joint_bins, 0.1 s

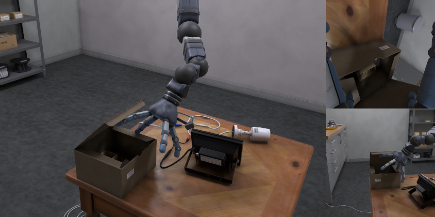R joints -38 28 52 45 -44 38, 521 181 142, 61 -17 -77, 55 -62 56, 150, tips 0 -112 127, 115 0 129, 0 114 129, -116 2 127. Torso joints 528. Camera 1224 639 678, -78 -45 -44, -52 86 4

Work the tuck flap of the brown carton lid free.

134 127 136 127 121 142 255 128 128 128 128 128 128 128 128 128 129 128 129 128
